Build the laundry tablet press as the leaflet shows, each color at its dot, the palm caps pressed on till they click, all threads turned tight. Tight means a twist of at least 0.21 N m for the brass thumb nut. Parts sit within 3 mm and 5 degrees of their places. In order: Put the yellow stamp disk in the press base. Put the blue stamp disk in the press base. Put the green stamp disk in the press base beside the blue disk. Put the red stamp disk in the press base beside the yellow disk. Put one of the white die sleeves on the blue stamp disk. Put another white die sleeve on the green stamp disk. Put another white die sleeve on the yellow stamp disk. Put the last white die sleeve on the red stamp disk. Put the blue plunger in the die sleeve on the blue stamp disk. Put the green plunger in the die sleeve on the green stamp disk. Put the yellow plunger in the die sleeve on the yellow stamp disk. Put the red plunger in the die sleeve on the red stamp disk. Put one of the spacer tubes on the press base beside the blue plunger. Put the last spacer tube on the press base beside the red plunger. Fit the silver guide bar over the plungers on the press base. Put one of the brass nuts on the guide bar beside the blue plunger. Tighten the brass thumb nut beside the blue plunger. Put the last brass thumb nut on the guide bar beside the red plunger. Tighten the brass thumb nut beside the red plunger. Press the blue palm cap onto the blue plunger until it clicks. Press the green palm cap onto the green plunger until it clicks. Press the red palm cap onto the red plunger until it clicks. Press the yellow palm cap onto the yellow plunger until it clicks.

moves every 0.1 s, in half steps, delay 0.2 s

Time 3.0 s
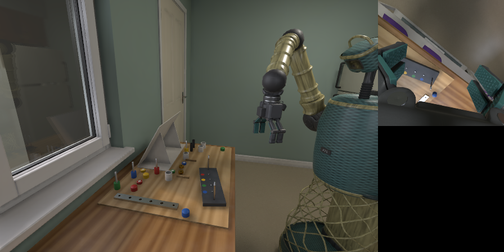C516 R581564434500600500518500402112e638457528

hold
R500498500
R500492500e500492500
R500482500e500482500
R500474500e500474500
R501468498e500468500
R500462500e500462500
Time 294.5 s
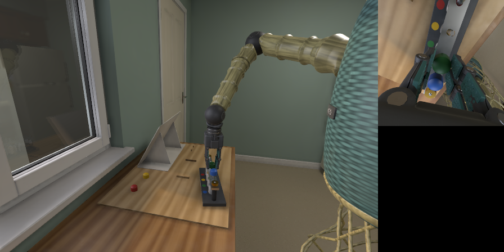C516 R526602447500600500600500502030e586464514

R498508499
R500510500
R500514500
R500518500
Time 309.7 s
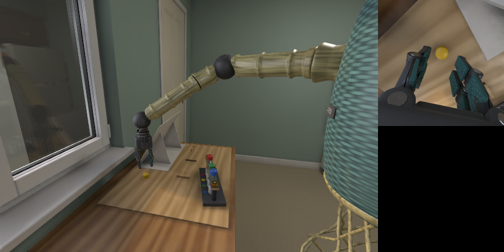C516 R441619472501600499591500542047e542497486

hold
hold
R502500501
hold
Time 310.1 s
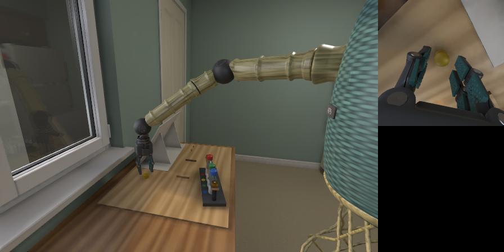C516 R441623472500600500591500542047e541499486

R500506500
R501512498e500514500
R503524499e503520499
R502534501e501526496
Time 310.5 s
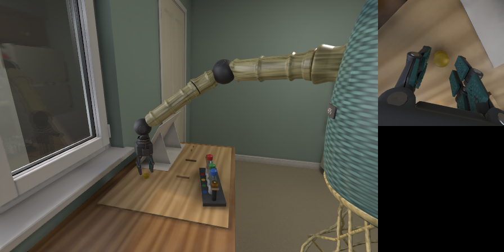C516 R442624472500600500591500542047e541500486

R500532500502502501500
R501522498
R501510498
hold
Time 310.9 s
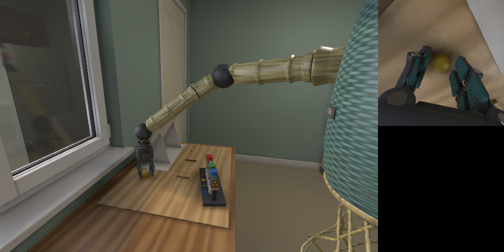C516 R442631472500600500591500541047e541505485

hold
R500500500500500500460
R500500500500500500460
R500498500500500500460
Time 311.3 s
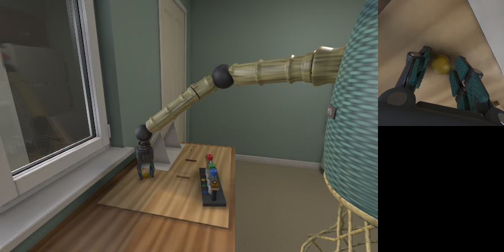C516 R442631472500600500591500541039e541505485

R500498500500500500471
hold
hold
hold
hold
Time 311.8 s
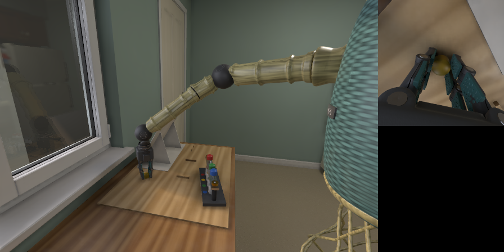C516 R442631472500600500591500541028e541505485

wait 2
R501486498
R502468497
R508440496
R517418490498502499500e522438528
R532408481498506499500
